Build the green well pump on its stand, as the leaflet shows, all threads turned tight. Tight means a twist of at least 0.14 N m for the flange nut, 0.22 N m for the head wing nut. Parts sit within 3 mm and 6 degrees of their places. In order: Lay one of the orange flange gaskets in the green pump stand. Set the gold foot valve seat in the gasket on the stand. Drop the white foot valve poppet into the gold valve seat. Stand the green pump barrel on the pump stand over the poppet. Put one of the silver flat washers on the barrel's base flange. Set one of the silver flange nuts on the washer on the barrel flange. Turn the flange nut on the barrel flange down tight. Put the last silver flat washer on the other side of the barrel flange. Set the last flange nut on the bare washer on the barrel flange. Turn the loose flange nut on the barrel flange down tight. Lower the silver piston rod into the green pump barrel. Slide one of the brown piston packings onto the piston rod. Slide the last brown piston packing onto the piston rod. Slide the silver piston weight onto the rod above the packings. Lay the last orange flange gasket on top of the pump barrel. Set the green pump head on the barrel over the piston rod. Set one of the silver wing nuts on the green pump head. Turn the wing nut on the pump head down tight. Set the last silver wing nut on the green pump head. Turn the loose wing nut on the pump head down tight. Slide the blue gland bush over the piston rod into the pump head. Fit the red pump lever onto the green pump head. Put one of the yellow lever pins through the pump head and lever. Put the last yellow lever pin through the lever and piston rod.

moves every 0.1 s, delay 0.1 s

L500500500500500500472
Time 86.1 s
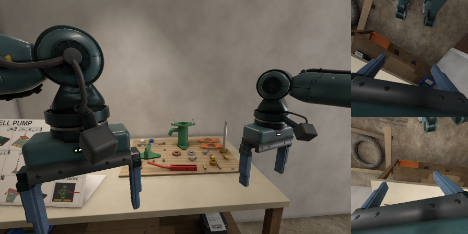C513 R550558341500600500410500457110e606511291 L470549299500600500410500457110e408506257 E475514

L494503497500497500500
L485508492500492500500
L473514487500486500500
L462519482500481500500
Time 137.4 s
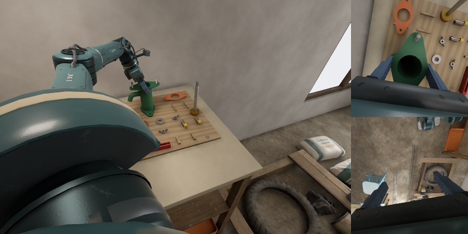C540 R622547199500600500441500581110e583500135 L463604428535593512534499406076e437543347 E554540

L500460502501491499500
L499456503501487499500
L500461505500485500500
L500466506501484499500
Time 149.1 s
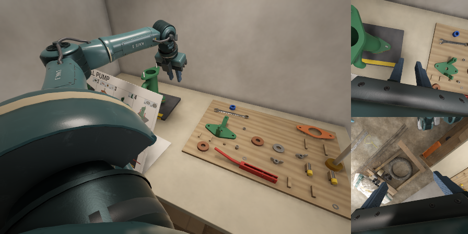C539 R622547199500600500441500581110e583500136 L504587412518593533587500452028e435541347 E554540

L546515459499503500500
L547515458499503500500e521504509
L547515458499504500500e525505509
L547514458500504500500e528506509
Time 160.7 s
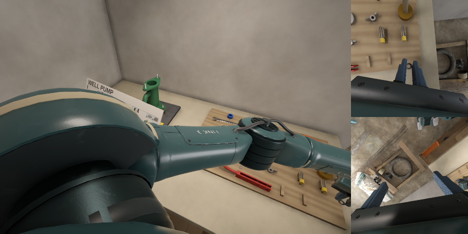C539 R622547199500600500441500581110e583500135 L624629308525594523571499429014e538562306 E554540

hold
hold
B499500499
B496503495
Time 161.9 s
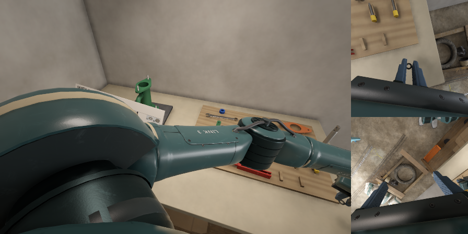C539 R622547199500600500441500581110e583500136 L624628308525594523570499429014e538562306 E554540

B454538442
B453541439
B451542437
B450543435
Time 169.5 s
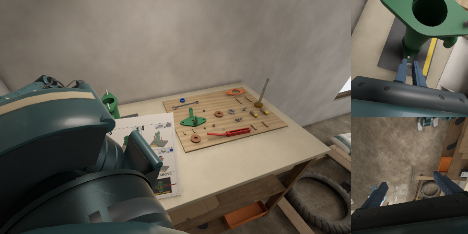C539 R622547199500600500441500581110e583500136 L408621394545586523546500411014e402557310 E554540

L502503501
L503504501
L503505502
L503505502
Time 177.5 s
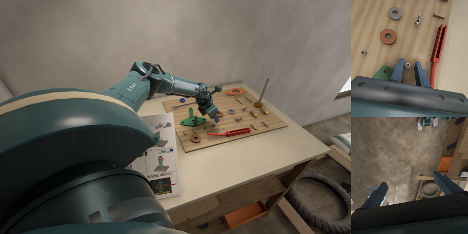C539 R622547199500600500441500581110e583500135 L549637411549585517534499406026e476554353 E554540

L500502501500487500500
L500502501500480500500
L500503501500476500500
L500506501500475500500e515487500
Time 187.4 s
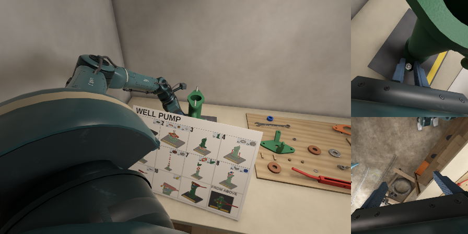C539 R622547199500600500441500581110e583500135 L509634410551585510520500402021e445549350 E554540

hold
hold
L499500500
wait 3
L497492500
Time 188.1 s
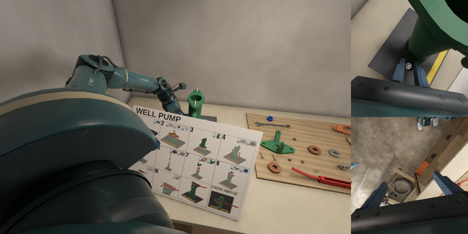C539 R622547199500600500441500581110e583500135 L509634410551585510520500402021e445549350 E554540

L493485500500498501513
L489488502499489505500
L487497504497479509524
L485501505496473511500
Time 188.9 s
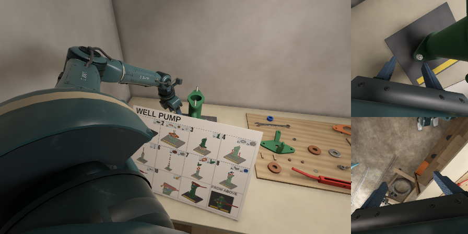C539 R622547199500600500441500581110e583500136 L498630412522595520568499427069e443543350 E554540

L485502501490471508518
L486501501490472507500
L486500501489472506518
L486500500488472505500
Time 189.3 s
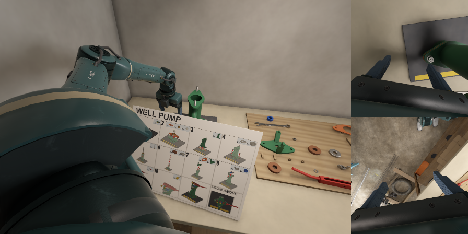C539 R622547199500600500441500581110e583500135 L492631413506599510592499461096e449544352 E554540

L488500500489474504500
L493501499493483502500
hold
hold
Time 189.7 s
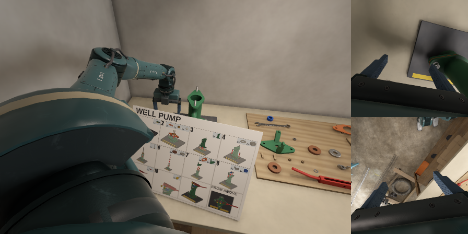C539 R622547199500600500441500581110e583500135 L489631412501600500599499485100e454545353 E554540

hold
L503509502
L505516504e518506503
L507514505e519506502
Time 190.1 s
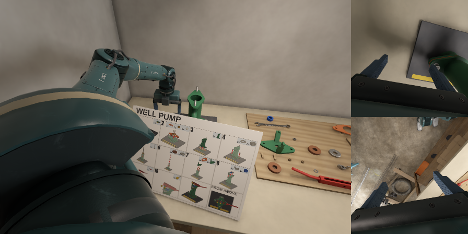C539 R622547199500600500441500581110e583500136 L490635413501600500599499485100e457547353 E554540

L508504507e515505501
L507500505e512506502
L509500505500500500500
L512500502
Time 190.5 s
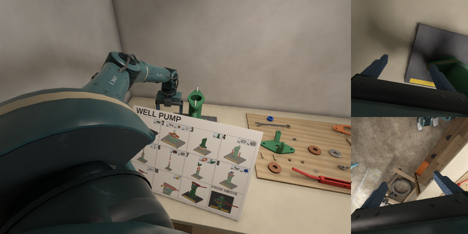C539 R623547199501600500441500581110e584500136 L492636416500600500599500485099e463549354 E554540

L515500499
L512500495
L508499492
L502500484
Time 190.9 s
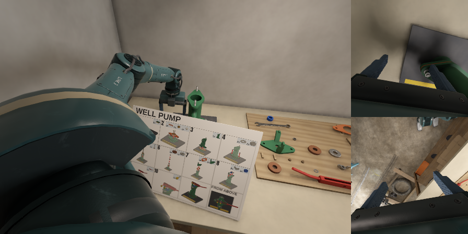C540 R622547199500600500441500581110e583500135 L496636415501600501599499486100e464549354 E554540

L498500477
L494499482
L492500490
L489500498
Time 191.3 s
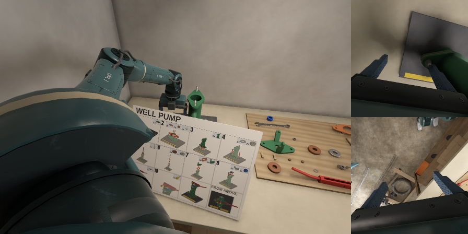C539 R622547199500600500441500581110e583500135 L495636408501600500599499485101e457545353 E554540

L486500501
L487500505
L492500509
L497500516
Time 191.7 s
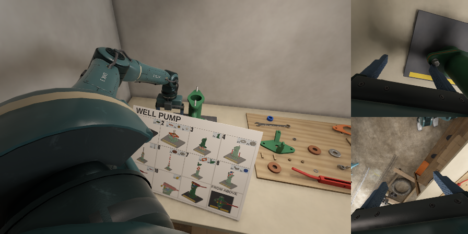C539 R623547199500600500441500581110e583500136 L491636409501600499599499484100e455546353 E554540

L502500522
L508500520
L509500510
L513500503
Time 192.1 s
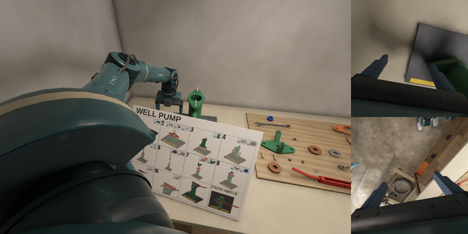C539 R622547199500600500441500581110e583500135 L492636415500600500599500484099e463549354 E554540

L514500499
L514500495
L509499491
L504499484
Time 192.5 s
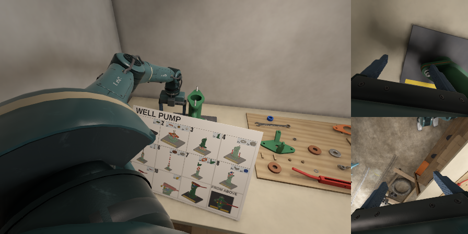C540 R622547199500600500441500581110e583500135 L496636415501600501599499486100e464549354 E554540

L498499478
L494499483
L493501491
L489501497
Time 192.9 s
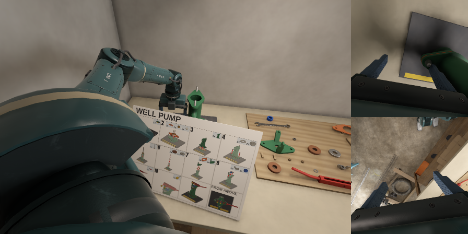C539 R622547199500600500441500581110e583500135 L495636408501600500599499485101e457545353 E554540

L486500501
L487500505
L492500507
L496500506
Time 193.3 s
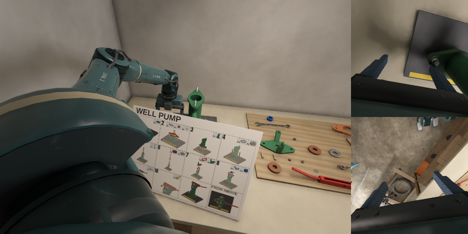C539 R622547199500600500441500581110e583500136 L491636409501600499599499484100e455546353 E554540

hold
hold
L501500503
hold
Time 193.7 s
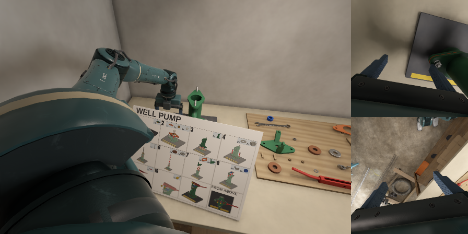C539 R622547199500600500441500581110e583500136 L491636409501600499599499484100e455546353 E554540

hold
hold
hold
L502500505
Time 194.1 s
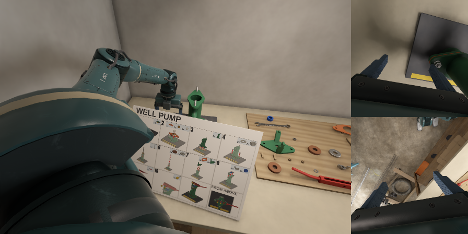C539 R622547199500600500441500581110e583500136 L491636410501600499599499484100e455546353 E554540

L503500507
L503500508
L504500507
L505500508
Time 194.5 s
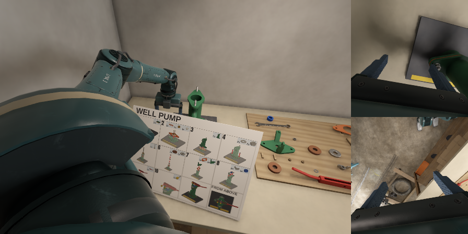C539 R623547199500600500441500581110e583500136 L490636412500600499599500484100e458547354 E554540

L505500508
L504500507
L505500507
L507500505
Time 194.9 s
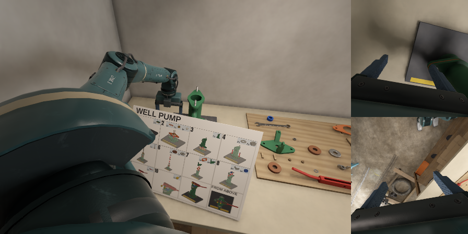C539 R622547199500600500441500581110e583500135 L491636414500600500599500484100e461548354 E554540

L508500504
L509500503
L510500501
L510500498
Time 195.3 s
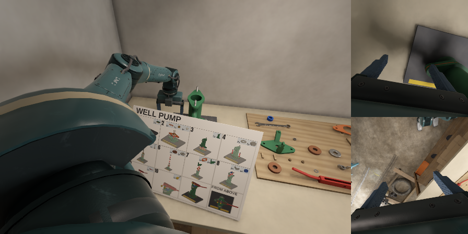C539 R622547199500600500441500581110e583500135 L493636416500600500599500485100e464549354 E554540

L508499498
L509499496
L509500494
L506499492
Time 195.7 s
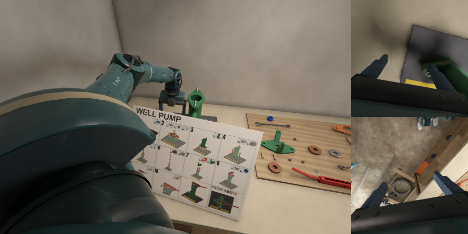C540 R622547199500600500441500581110e583500135 L496636415500600501599500486100e464549354 E554540

L503499491
L499499492
L498500493
L497500493
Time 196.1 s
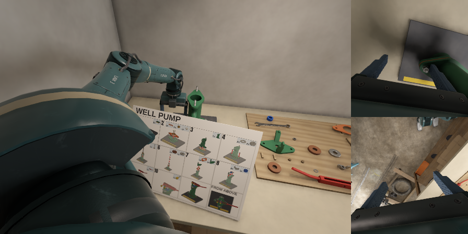C539 R622547199500600500441500581110e583500135 L496636412501600500599499485100e462548354 E554540

L497500493
L497500493
L497500494
L497500494
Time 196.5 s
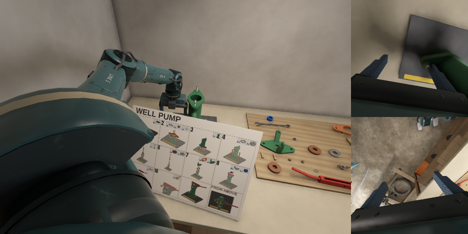C539 R622547199500600500441500581110e583500135 L496636410501600500599499485100e459546354 E554540

L495500495
L494500496
L492500497
L490500499
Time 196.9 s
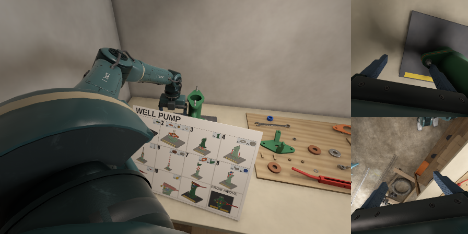C539 R622547199500600500441500581110e583500135 L495636408501600500599499485101e456546353 E554540

L490500502
L490500504
L489501505
L491500507
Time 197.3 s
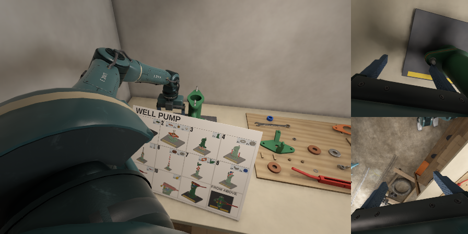C539 R622547199500600500441500581110e583500136 L492636408501600499599499484101e454546353 E554540

L495500508
L496500510
L496500511
L500501500500499500500
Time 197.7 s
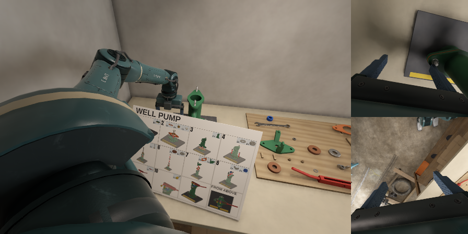C539 R622547199500600500441500581110e583500136 L492636409501600498598498482101e456546354 E554540

hold
hold
hold
hold
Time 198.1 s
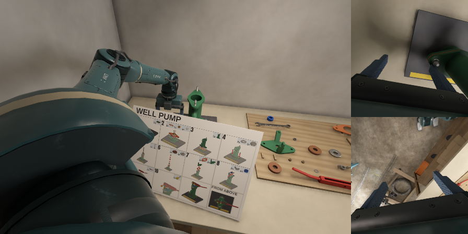C539 R622547199500600500441500581110e583500136 L492636408501600498598499482100e456546353 E554540

hold
L500497500502498499500
L500494499503497499500
L500489499
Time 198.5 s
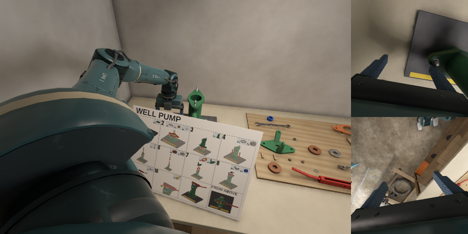C539 R622547199500600500441500581110e583500135 L492635408501600500599499484100e453545353 E554540

L500487500
L497491503
L497495507500501500485
L503498506504509499500
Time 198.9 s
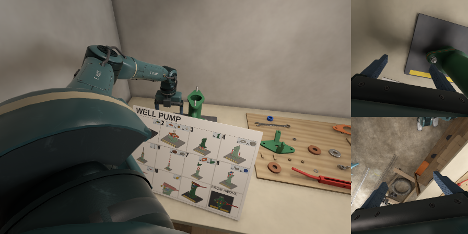C539 R622547199500600500441500581110e583500136 L491631410502600501599498485095e452544353 E554540

L511500503509518498475
L514500501511523497500
L515499501511524496479
L515499501510524494500
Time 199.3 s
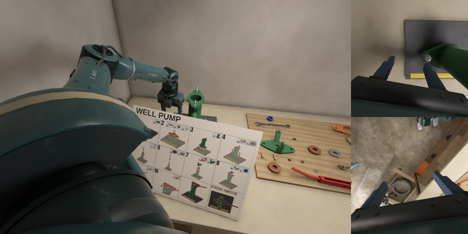C539 R622547199500600500441500581110e583500136 L496631411508599514590499456061e448543352 E554540

L515500501510523494480
L516500500509523493500
L517499500508524492479
L517499499508524491500
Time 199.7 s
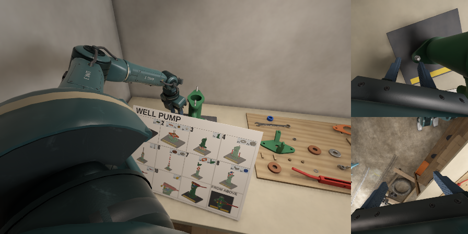C539 R622547199500600500441500581110e583500136 L503630411524595522570499428032e444543350 E554540

L516500499507522491500
L512505500504514494500
L509511501
L506512501
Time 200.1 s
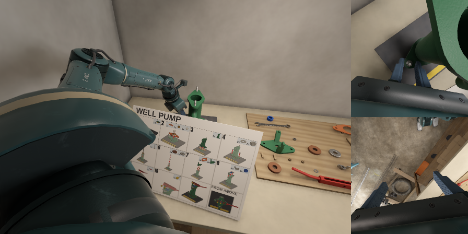C539 R622547199500600500441500581110e583500136 L508632411536591522553499415026e444545350 E554540

L503508500500500500474
L501504500
hold
L500500500
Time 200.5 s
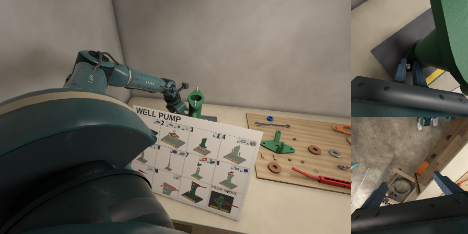C539 R622547199500600500441500581110e583500136 L509635411536591522553499415013e446546351 E554540

hold
hold
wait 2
L500500499500505501500
L500500498500511501500
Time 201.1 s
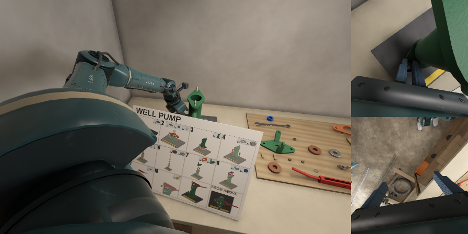C539 R622547199500600500441500581110e583500135 L509635411536591521551499414012e446546351 E554540

L501500498500513501500
L501500498500514500500
L501500498500514500500
L500500498500514500500
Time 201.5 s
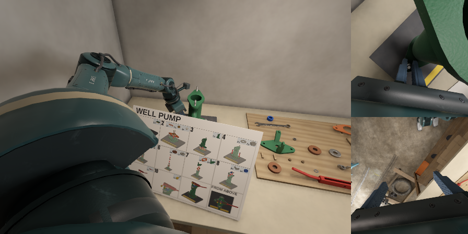C539 R622547199500600500441500581110e583500135 L509635410540591514534500406012e447548351 E554540

L500500498500514500500
L500500498500514501500
L500500498500514501500
L500500498500514500500
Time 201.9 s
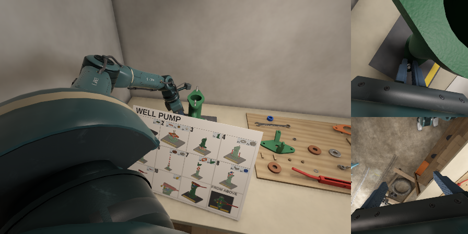C539 R622547199500600500441500581110e583500135 L509635410541591506515500401012e449550351 E554540

L500500498499511500500
L500500499500508500500
L500500500500499500500
hold
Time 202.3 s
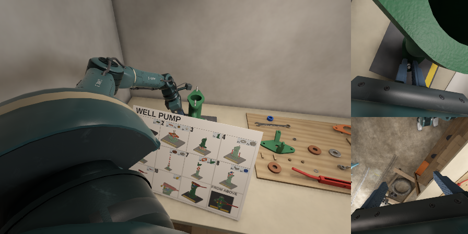C539 R622547199500600500441500581110e583500135 L509635410542591502506500400012e451551351 E554540

hold
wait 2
L500500499500504500500
L500500499500507500500
L500500498500508500500
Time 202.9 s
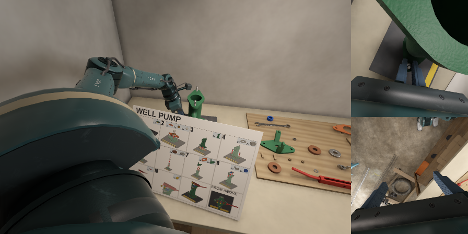C539 R622547199500600500441500581110e583500135 L509635410542591502505500400012e451551352 E554540

L500500499500507500500
hold
L500500499
hold
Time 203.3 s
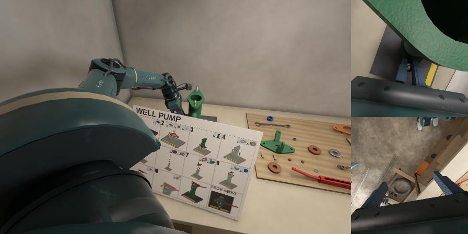C539 R622547199500600500441500581110e583500135 L509635410542591499498500400012e452552352 E554540

hold
L500500499500501500510
hold
hold
hold
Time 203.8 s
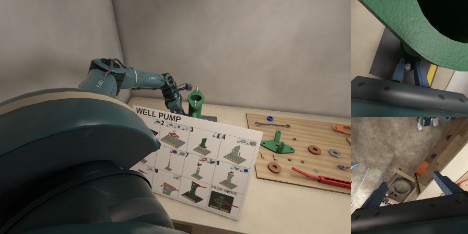C539 R622547199500600500441500581110e583500135 L509635409542591499497500400022e452552352 E554540

hold
hold
L493492501
L486482501
L483469501500499500500
